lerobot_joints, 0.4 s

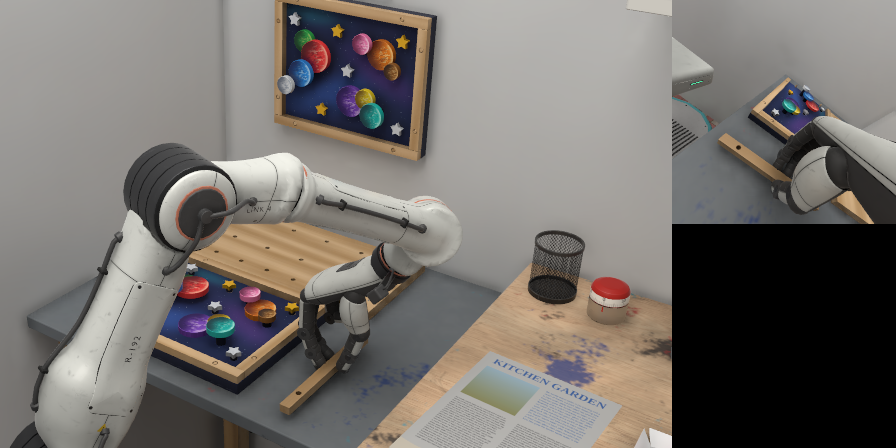R joints 20 21 96 5 97 -152, 545 -56 34, -1 0 -100, -3 100 0, 13, tips 21 49 176, 33 83 178, 9 82 178, -14 57 84, -30 58 76. Torso joints 340. Base. Camera -470 -688 886, 75 47 -46, 55 -84 3
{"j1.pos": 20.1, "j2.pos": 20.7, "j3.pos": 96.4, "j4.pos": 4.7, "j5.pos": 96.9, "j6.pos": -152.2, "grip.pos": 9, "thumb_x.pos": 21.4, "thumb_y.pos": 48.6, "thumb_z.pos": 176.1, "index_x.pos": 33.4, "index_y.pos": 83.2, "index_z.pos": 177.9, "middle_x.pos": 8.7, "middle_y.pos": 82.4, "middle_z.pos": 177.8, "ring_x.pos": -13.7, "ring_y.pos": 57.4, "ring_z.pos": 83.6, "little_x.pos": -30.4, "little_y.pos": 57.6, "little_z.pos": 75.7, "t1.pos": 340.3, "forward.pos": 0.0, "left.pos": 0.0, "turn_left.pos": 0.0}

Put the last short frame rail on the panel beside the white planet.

{"j1.pos": 16.5, "j2.pos": 16.5, "j3.pos": 94.3, "j4.pos": 3.3, "j5.pos": 101.5, "j6.pos": -147.7, "grip.pos": 0, "thumb_x.pos": 22.6, "thumb_y.pos": 64.0, "thumb_z.pos": 170.8, "index_x.pos": 32.2, "index_y.pos": 75.5, "index_z.pos": 175.1, "middle_x.pos": 8.2, "middle_y.pos": 74.0, "middle_z.pos": 174.4, "ring_x.pos": -14.2, "ring_y.pos": 59.0, "ring_z.pos": 80.8, "little_x.pos": -30.3, "little_y.pos": 58.5, "little_z.pos": 73.2, "t1.pos": 340.4, "forward.pos": 0.0, "left.pos": 0.1, "turn_left.pos": 0.0}
